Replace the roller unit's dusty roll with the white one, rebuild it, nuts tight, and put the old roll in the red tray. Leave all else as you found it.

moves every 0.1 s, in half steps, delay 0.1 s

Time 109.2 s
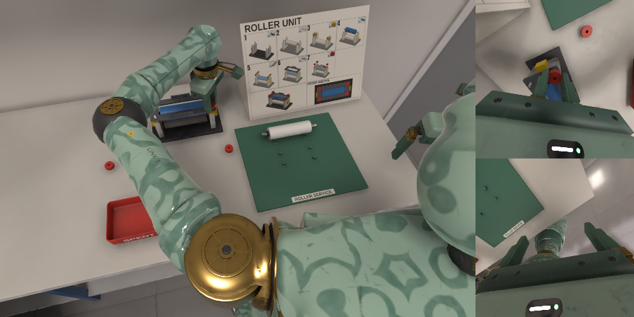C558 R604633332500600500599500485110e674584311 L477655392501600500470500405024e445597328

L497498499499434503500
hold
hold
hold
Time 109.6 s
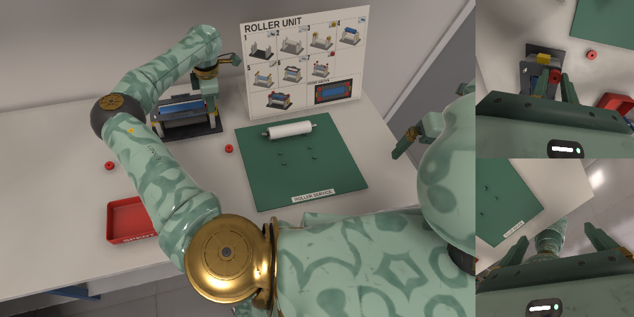C558 R604633332500600500599500485110e674584311 L477655393501600500519500402024e445595328

hold
L497498499500548500511
L497498499500594500500
L497498499501614502500
L497498499501616502500
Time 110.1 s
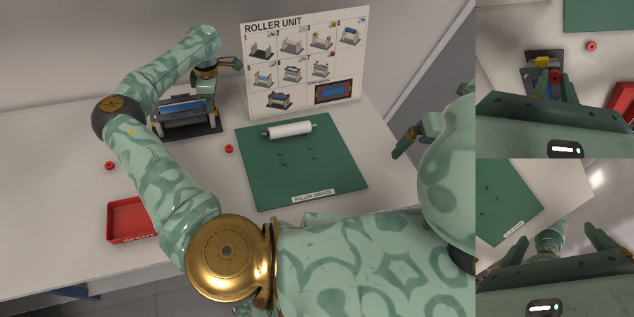C558 R604633332500600500599500485110e674584311 L477655392501600500487500401024e445596328

L497498499500616500500
L499498498500614500500
L500498500500614500500
L500500500500612500500
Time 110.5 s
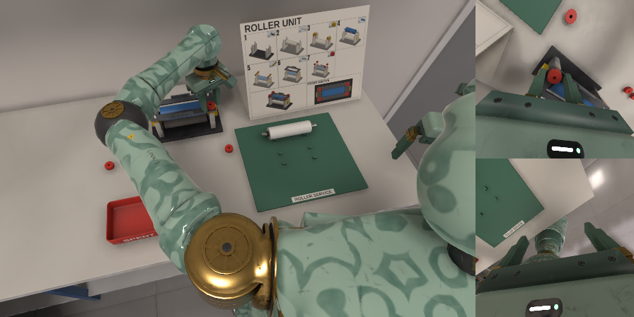C558 R604633332500600500599500485110e674584311 L477655392500600500416500446035e445600327

L502500499500612500500
L502498499500614500500
L499498498500612500500
L499500498500612500500
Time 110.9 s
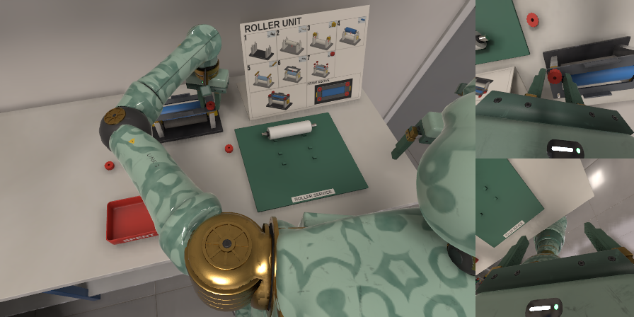C558 R604633332500600500599500485110e674585311 L477655392500600500404500527035e445604328

L502500499500614500500
L502500499500614500500
L500498500500612500500
L499500498500614500500
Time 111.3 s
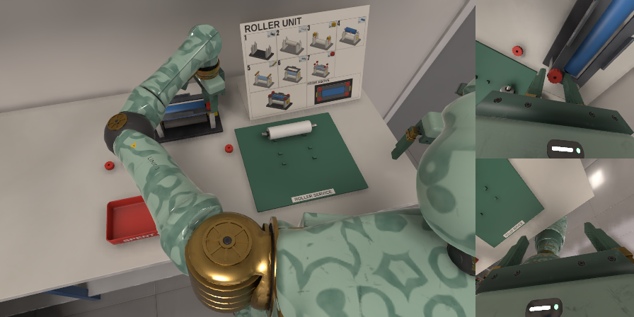C558 R604633332500600500599500485110e674584311 L477655392500600500457500590035e446607328

L499500498500614500500
L500498500500612500500
L500498500500610500500
L502498499500612500500
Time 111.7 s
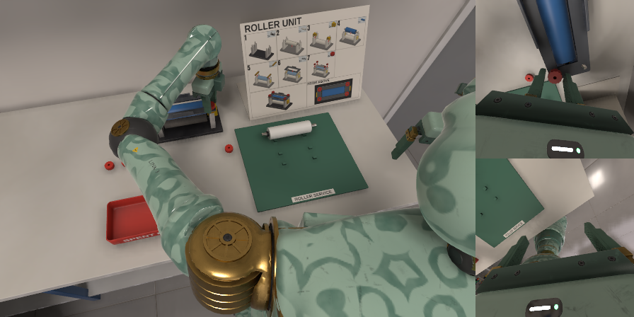C558 R604633332500600500599500485110e674584311 L477655392500600500540500592035e447611328

L501500497499614498500
L500500500499612498500
L500500500502612499500
L500498500502604499500
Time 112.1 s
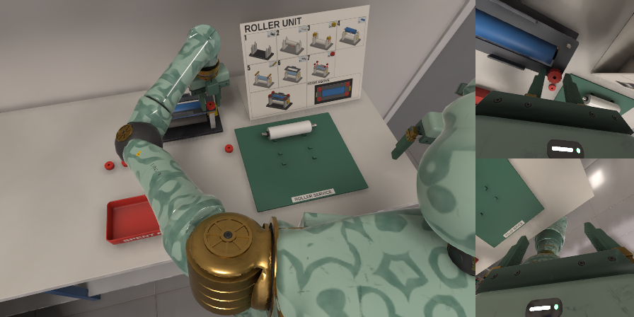C558 R604633332500600500599500485110e674584311 L477655392500600500595500531035e449615328

L499498498500564500500
L499500498500522500500
hold
hold
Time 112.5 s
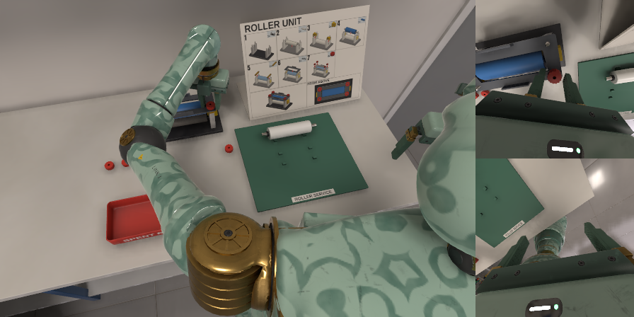C558 R604633332500600500599500485110e674584311 L477655392500600500598500481035e449617327

L500498500500452500465
L500498500500406500500
L499498498501388502500
L499498498501388502500
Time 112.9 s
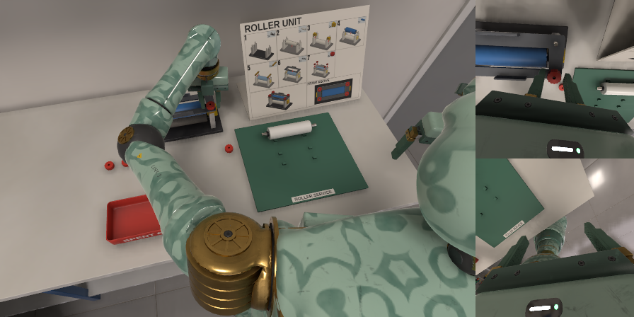C558 R604633332500600500599500485110e674584311 L477655393500600501599500516035e449615327

L499500498500388500500
L499500498499388498500
L502498499500388500500
L502498499498390501500
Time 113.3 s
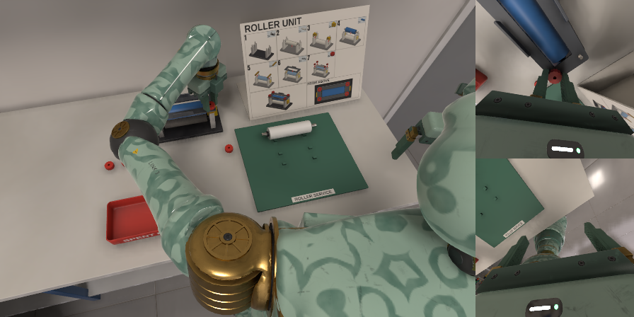C558 R604633332500600500599500485110e674584311 L477655392500600501553499585024e447611327

L501498497498388501500
L499498498500388500500
L499498498500388500500
L499498498498388501500
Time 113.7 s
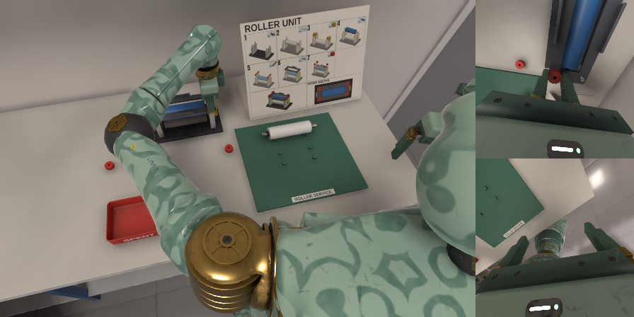C558 R604633332500600500599500485110e674584311 L477655392500600501472499596024e446607327

L500498500498388501500
L500498500498388501500
L499498498500388500500
L499498498500388500500
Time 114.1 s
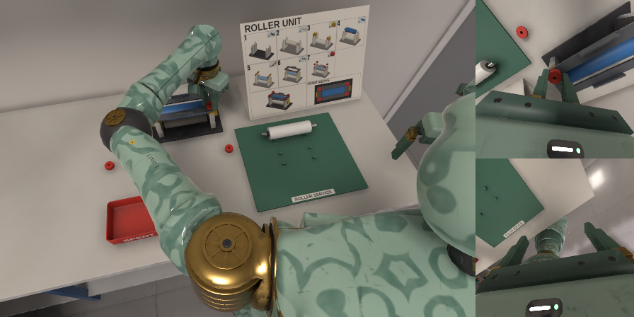C558 R604633331500600500599500485110e674584311 L477655392500600500409500542024e445603328

L499498498500388500500
L499498498500388500500
L499498498499388503500
L499498498499388503500
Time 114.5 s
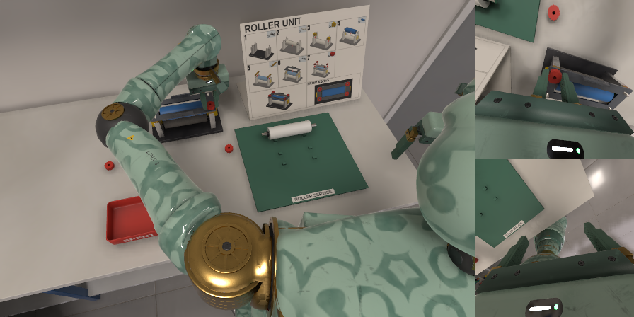C558 R604633332500600500599500485110e674584311 L477655392500600500408501460024e445600327

L499498498500388500500
L499498498500388500500
L499498498499388503500
L499498498499396503500
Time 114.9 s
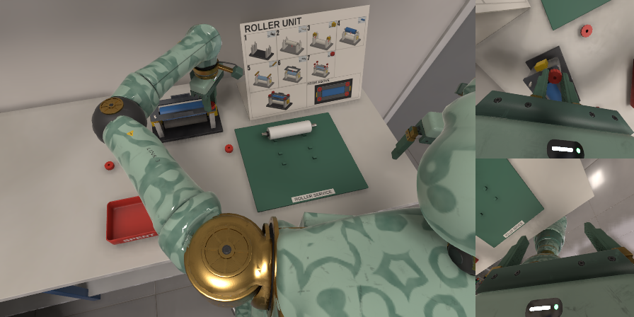C558 R604633332500600500599500485110e674584311 L477655392501600500470500405024e445597328

L499498498500432500500
hold
hold
hold
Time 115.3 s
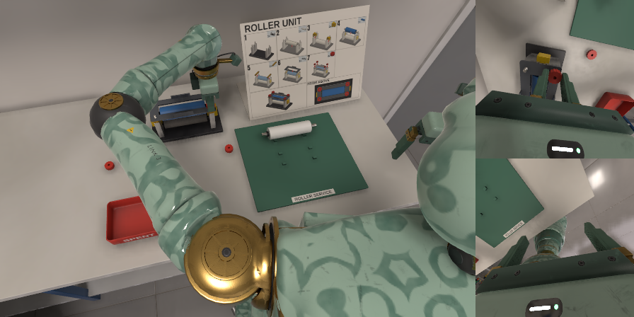C558 R604633332500600500599500485110e674584311 L477655392501600500519500402024e445595328

L499498498500548500511
L499498498500594500500
L500498500500612500500
L500500500500614500500
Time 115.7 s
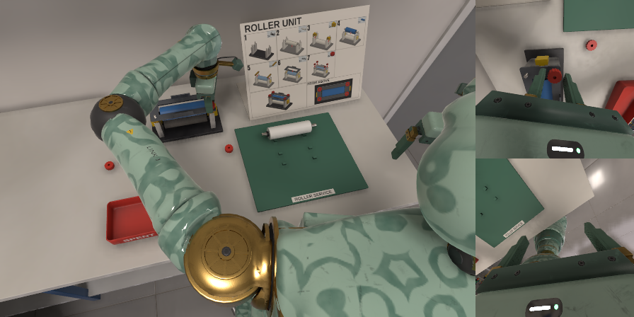C558 R604633332500600500599500485110e674584311 L477654392500600500486500401035e445596328

L502500499500614500500
L502500499500612500500
L502498499500612500500
L499500498500612500500
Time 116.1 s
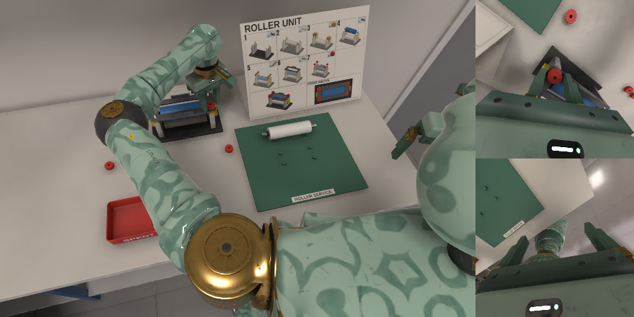C558 R604633332500600500599500485110e674584311 L477654393500600500416500446035e445600328

L499500498500614500500
L500500500500614500500
L502498499500614500500
L502498499500614500500
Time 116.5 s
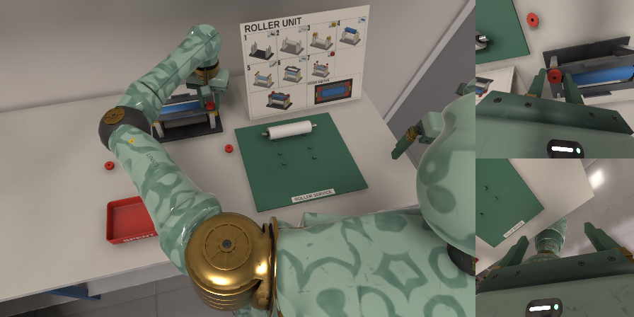C558 R604633332500600500599500485110e674584311 L477655392500600500404500527035e445603328

L500500500500612500500
L499500498500610500500
L499498498500612500500
L500498500500612500500
